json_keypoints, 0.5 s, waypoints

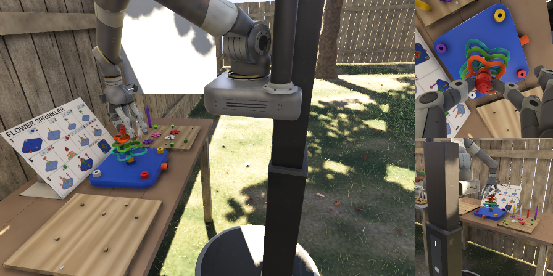R 537 88 184, 0 0 -100, -95 31 0, 29, tips 0 -28 176, 30 95 176, 0 25 178, -30 97 176. Base. Camera -104 833 559, 32 -84 -43, -94 -33 -5
{"arm": {"points": [536.2, 87.6, 303.6, 559.8, 80.3, 183.7, 513.2, 95.2, 183.6], "thumb": [0.0, -27.6, 175.6], "index": [30.3, 94.5, 176.4], "middle": [0.0, 24.7, 178.2], "ring": [-30.3, 97.2, 175.7]}, "base": [0.0, 0.0, 0.000]}

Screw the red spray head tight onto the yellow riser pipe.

{"arm": {"points": [536.5, 85.7, 303.5, 556.1, 107.5, 183.6, 517.0, 64.4, 183.5], "thumb": [0.0, -31.8, 176.2], "index": [30.3, 122.8, 158.6], "middle": [0.0, 29.1, 177.5], "ring": [-30.3, 121.8, 158.7]}, "base": [0.0, 0.0, 0.001]}
